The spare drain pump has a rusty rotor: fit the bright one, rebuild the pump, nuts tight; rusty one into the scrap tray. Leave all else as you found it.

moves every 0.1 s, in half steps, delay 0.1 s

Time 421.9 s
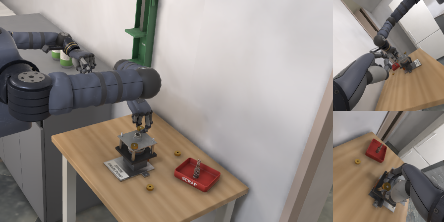C530 R500709576500600500582500443022t516528624i524564625m506565625r490543556l478542551e502635519 L440692630543577453448564557000t532422595i529391621m506460564r490462559l478463555e340665633

R499498497500396500500m500501500
R499498497500396500500i500501500e529464440
R500500500500398500500t499500500i500502500m500501500r500498504l501498502
R500500500500398500500t499499500l501497503e527472426
R500500500500396500500r500498507l500498505
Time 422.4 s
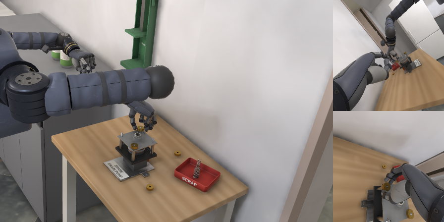C530 R500709576500600500593500537027t516526624i524567625m506567625r490542559l479540553e510625502 L440692630543577453448564557000t532422595i529391621m506460564r490462559l478463555e340666633

R498500499502396501500e521478417
R500500500502398501500r500499504l500500503
R501498498502400501500r500500502e504466452
R500500500499406502500r500500502l501500502
R503498502502432501500r500500502
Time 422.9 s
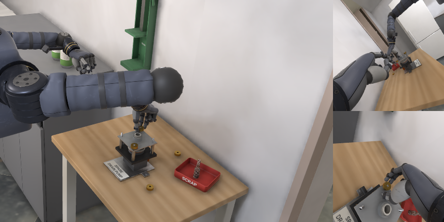C530 R500709575500600499523501597028t515525624i524568625m506568625r490541564l478539557e512616488 L441692630543577454448563557000t532422595i529391621m506460564r490462559l478463555e340665633

R504496505503462499500l500500502
R502498501502476501500
R498500499499478502500l500500501e481458535
R502500501500480500500e483470532
R503500502501480498500e496496509
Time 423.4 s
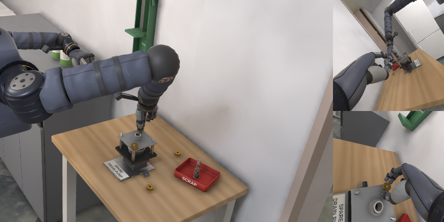C530 R500709576500600500495500600028t515525624i524568625m506568625r490540566l478539559e508606495 L440692630543577454448564557000t532422595i529391621m506460564r490462559l478463555e340666633

R503500502501480498500e511524484
R500500500500478500500
R499500497500478500500e522556462
R502500497500476500500
R500500500500460500500
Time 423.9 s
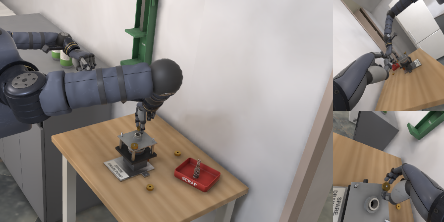C530 R500709576500600500475500597028t515525624i524568625m506568625r490540566l478539559e512617487 L441692630543577454448563557000t532422595i529391621m506460564r490462559l478463555e340665633

R500500500500442500500
R501500498500432500500e504570501
R501500498500418500500
R499500502500404500500e488540563
R499502502500396500500
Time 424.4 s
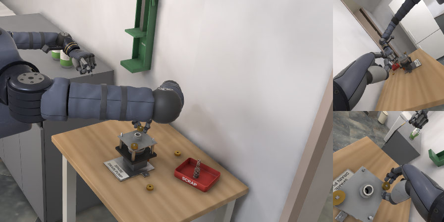C530 R500709576500600500425500566028t515525624i524568625m506568625r490540566l478539559e514634487 L441692630543577454447563557000t532422595i529391621m506460564r490462559l478463555e340665633

R499500502501394498500
R498502499498394499500e463510603
R498500499498396499500
R500498500499396497500
R501500498498394496500e450498582
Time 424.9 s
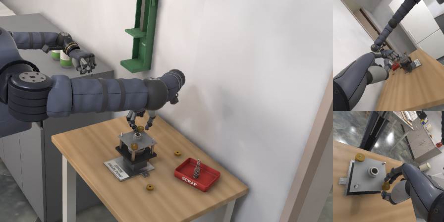C530 R500709576499600501407499464028t515525624i524568625m506568625r490540566l478539559e503640516 L441692630543577454448564557000t532422595i529391621m506460564r490462559l478463555e340665633

R501500498498394496500
R502500501499398497500e462484552
R503498499499418497500
R503498499499440497500
R501500498499452497500
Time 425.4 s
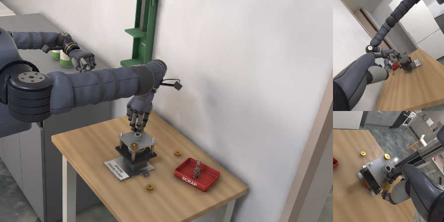C530 R500709576499600500458500409028t515525624i524568625m506568625r490540566l478539559e495638528 L440692630543577454448564557000t532422595i529391621m506460564r490462559l478463555e340665633

R501500498499454497500
R500500500498462499500e502520494
R500500500500480500500
hold
R503498499
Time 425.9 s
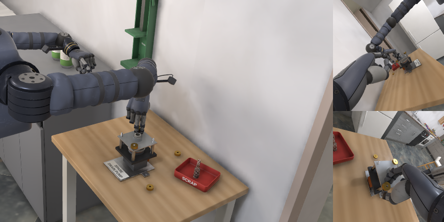C530 R500709576500600500488500401028t515525624i524568625m506568625r490540566l478539559e495639528 L440692630543577453448564557000t532422595i529391621m506460564r490462559l478463555e340666633

hold
Rt500504501i500495500m500496501
R500500500500502500500
R500500500500506500500t500504500i500494500m500496500
R500500500500512500500i500499499m500499499
R500500500500528500500t500510497i499496498m500495498r500500499l501500499
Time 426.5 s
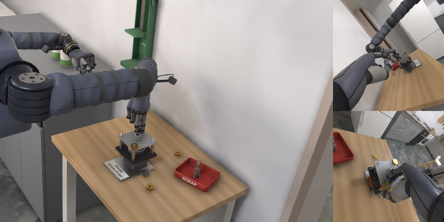C530 R500709576500600500486500401021t515528625i524564626m506565626r490540566l478539559e495639528 L440692630543577454448564557000t532422595i529391621m506460564r490462559l478463555e340666633

R500500500500564500500t502520494i498491497m500490496r500500497l501500497
R500500500500592500500t503527489i498486495m500486494
R500500500500602500500t503525490r500500497l501500497e522516469
R498500499500602500500t503523491r500500497l501500498
R498498499500604500500t502516495i497490497m500491497l500500498
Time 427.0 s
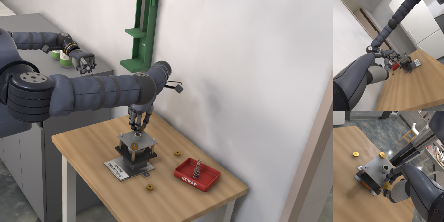C530 R500709576500600500430500428016t515532624i525562625m506563625r490540563l479539556e498643524 L441692630543577454448564557000t532422595i529391621m506460564r490462559l478463555e340665633

R500498500502604501500r500500497l500500498e547508414
R500498500502602501500t502517494l500500498
R500500500500602500500t501518494i498489497r500501497l500501498
R500500500500604500500t501519494m499490496l500501498e533496396
R500498500501604498500t501516495i498490497m499491497r500501498
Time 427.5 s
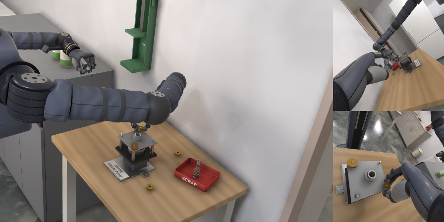C530 R500709576500600499404500527017t516531624i524563625m506563625r490541558l479540553e511646495 L441692630543577454448564557000t532422595i529391621m506460564r490462559l478463555e340666633

R502500501503600499500t501517494r499501498l500501499
R501498503502594501500t502519493i498489496m500491496e513466431
R501498503502580501500
R502500504502566501500t502520493m500490496r500502499l500501499e505454475
R501498503500560500500t502522492i498488496m500490496
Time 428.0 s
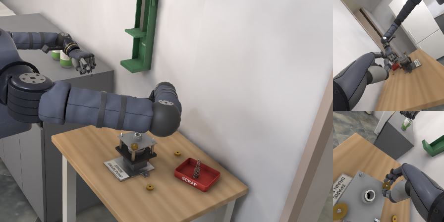C530 R500709576500600500457500590017t516531624i524562625m506562625r490542556l478541551e514637479 L440692630543577454448564557000t532422595i529391621m506460564r490462559l478463555e340666633

R502498501500558500500t502524491
R502498501500554500500m500490495e500462507
R501498503500552500500
R501498503500554500500t501523492
R500498500500566500500t501520493i497490497m500492497
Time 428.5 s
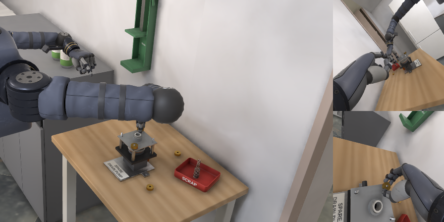C530 R500709576500600499507501600016t516531624i525561625m506562625r490543556l478542550e514630479 L440692630543577454448564557000t532422595i529391621m506460564r490462559l478463555e340665633

R502498501500580500500t501519494i498491497
R502498501500590500500t502514496i498492498m500494498e497528537
R502498501501598498500t502516495m500493497
R502498501501602498500t502514496i498493498e487524576
R502500501500604500500
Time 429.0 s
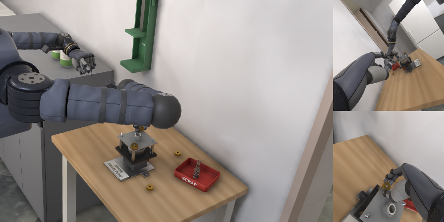C530 R500709576500600500577500564017t515530624i524562625m506563625r490543556l478542550e513639491 L440692630543577454447564557000t532422595i529391621m506460564r490462559l478463555e340665633

R502500501500604500500t502516495i498492497e474528587
R503500499500604500500t503517494
R503500499497604501500e466518581
R501500498497604501500t506518495e465488583
R499500497497604501500t508522493i498491497m499491496e466468574
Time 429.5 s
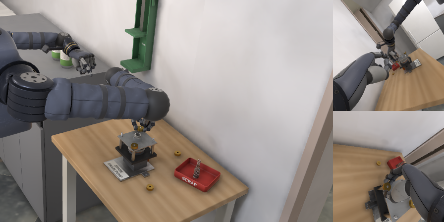C530 R500709577500600500596500472017t511530624i524561625m506563625r490543556l478542550e505643513 L440692630543577454448564557000t532422595i529391621m506460564r490462559l478463555e340665633

R501498498500604500500t511523492i498490497m499490496e467476562
R500498500500586500500t512523492e473488547
R500498500500544500500t513522493
hold
Rt510519494i498491497m500490496
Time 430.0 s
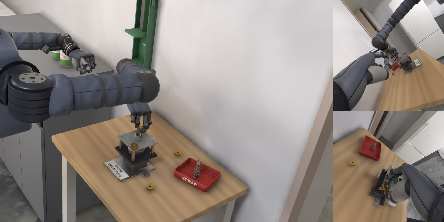C530 R500709576501600500557500418016t514531624i524561625m506564625r490543556l478542550e499640522 L440692630543577453448564557000t532422595i529391621m506460564r490462559l478463555e340666633

Rt506518494i498492497
R499500497500514500500t506516494i498493497m500491496e497494505
R501500498500544500500t505516495e488482518
R501500498500552500500e485480521
R498498499500532500500t506522493i497491497m500489496
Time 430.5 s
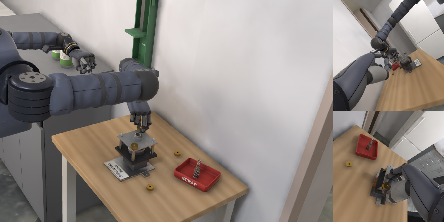C530 R500709577500600500540500408017t514531624i524560625m506564625r490543556l478542550e497637526 L441692630543577454448564557000t532422595i529391621m506460564r490462559l478463555e340665633

Rt509525491i497490497m500487495
hold
Rt510523491
R498500496t506513496i499495498m500493497
R498502496t500501500i500499500m500499500
Rt500499500i500502500m500501500
Rt500498500i500503500m500503500
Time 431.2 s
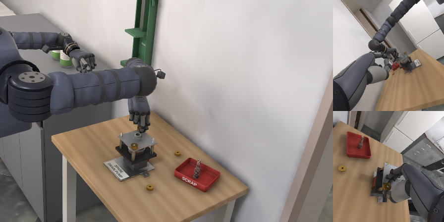C530 R500709576501600500532500405017t513530624i525560625m506565625r490543556l478542550e497637526 L441692630543577453448564557000t532422595i529391621m506460564r490462559l478463555e340665633

R498488496t501497500i499504500m500504500e502486501
R500462493500496500500t501496500i499506500m500505500r500499502l500499501e508454496
R506448485500484500500t502496500i499506500m500503500r500498504l500499503e511430484
R510456468500464500500r500497505l501498506e521432466
R511470459500442500500r500499506l500499504e527446453
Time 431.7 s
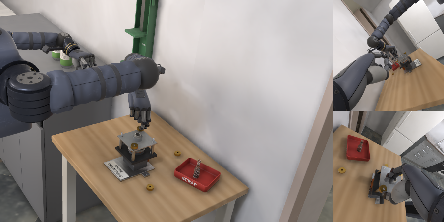C530 R501702575501600500537500407029t513525624i524568625m506570626r490542557l478541552e498629524 L440692630543577453448564557000t532422595i529391621m506460564r490462559l478463555e340665633

R512484462499422502500t501500500e529456444
R511494464499410502500r500501503l500500502
R512498457500406500500r500500502
R514498451500404500500r500500502
R512500447500406500500l501500502
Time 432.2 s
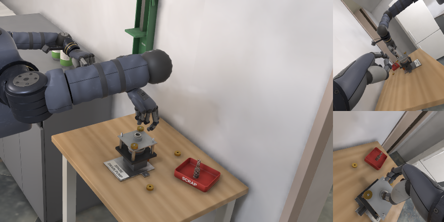C530 R505698563500600500593500464031t515524624i524570625m506570626r490541564l478540557e509615501 L440692630543577453448564557000t532422595i529391621m506460564r490462559l478463555e340666633

R513500446500406500500r500499501
R513500446500406500500r500499501e521504354
R513500446500406500500l500499501e509528339
R516502445500408500500e493546330
R516504448500412500500e477540346
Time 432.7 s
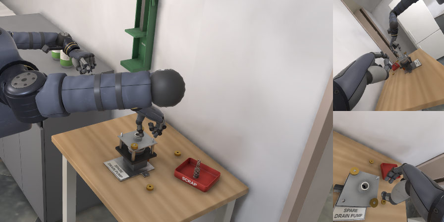C530 R508698548500600500586501550031t515524624i524570625m506570626r490540566l479539559e512619461 L440692630543577453448564557000t532422595i529391621m506460564r490462559l478463555e340665633

R513508456501420498500e470520385
R512510462500426500500
R510512471500434500500
R509512480502444501500
R507512483500450500500
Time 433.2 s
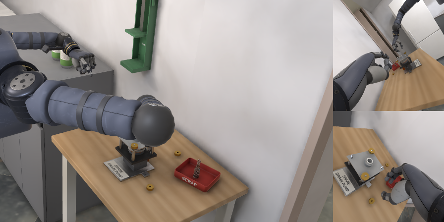C530 R511701538500600499538500592031t515524624i524570625m506570626r490540566l478539560e507621441 L440692630543577454448564557000t532422595i529391621m506460564r490462559l478463555e340666633

R507512483501454498500e495502489
R507516483501452498500e496522485
R505522482500450500500e500536493
R504524483500450500500e503542499
R503524485500448500500e505542503
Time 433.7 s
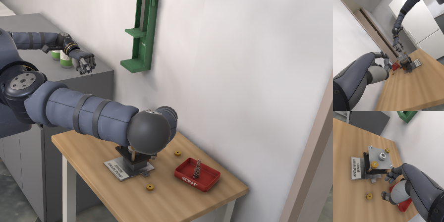C530 R513705533500600500489500599031t515524624i524570625m506570626r490540566l478539560e505627438 L440692630543577454448564557000t532422595i529391621m506460564r490462559l478463555e340665633

R503538485498436499500e509548518 Le500504500
R504552488500424500500
R503566492500416500500
R502578497501412498500
R500578500500420500500
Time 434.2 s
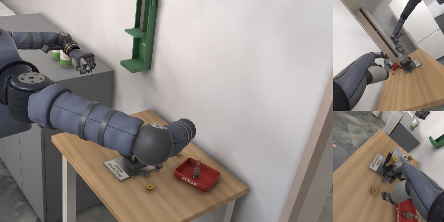C530 R514717529500600500435500576031t515524624i524570625m506570626r490540566l478539560e509636446 L440692630543577454448564557000t532422595i529391621m506460564r490462559l478463555e340666633

R499562502500438500500e515532573
R500538500501462498500
R499514497501484498500
R499502497
hold
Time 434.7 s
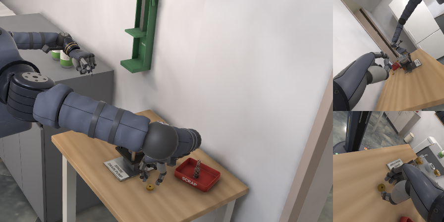C530 R514731530500600500407500537031t515524624i524570625m506570626r490540566l478539560e512644461 L440692630543577454448564557000t532422595i529391621m506460564r490462559l478463555e340666633

hold
hold
R498518499
R498534499
R498534499
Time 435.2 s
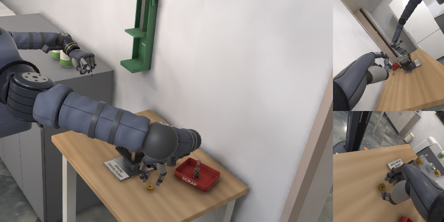C530 R514734529500600500407500537031t515524624i524570625m506570626r490540566l478539560e512646462 L440692630543577454448564557000t532422595i529391621m506460564r490462559l478463555e340666633

R499524502
R500514500
hold
hold
Rt500504500i500497500m500495500
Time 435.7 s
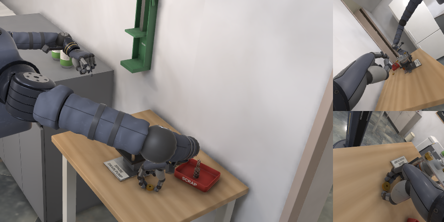C530 R514738529500600500407500537031t515524624i524570625m506570625r490540566l478539560e512648463 L440692630543577454448564557000t532422595i529391621m506460564r490462559l478463555e340666633

Ri500496500
Rt500504500i500496500m500495500
Rt500504500i500496500m500495500
Ri500496500
Rt500501500i500496500
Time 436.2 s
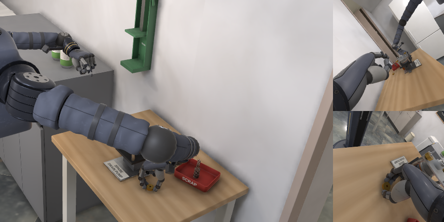C530 R514738529500600500407500537021t515528624i524564625m506563626r490540566l478539560e512648463 L440692630543577454448564557000t532422595i529391621m506460564r490462559l478463555e340666633

Rt500507498i500498499m500497498r500500499l501500499
Rt501515496i499495498m500494497r500500497l501500497
R500498500t502522493i498492497m500491496
R500482500t502520493i498491497r500500497l501500497
R500466500i498489497m499490496r500500497l501501497
